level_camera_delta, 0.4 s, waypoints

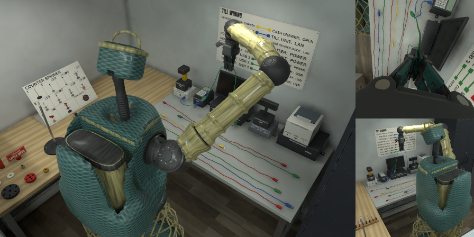R 266 876 1459, 0 100 0, 67 0 74, 2. Base. Camera 1314, -2 65 76, 100 3 0

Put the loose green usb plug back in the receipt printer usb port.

R527493473499500500498 B500500500
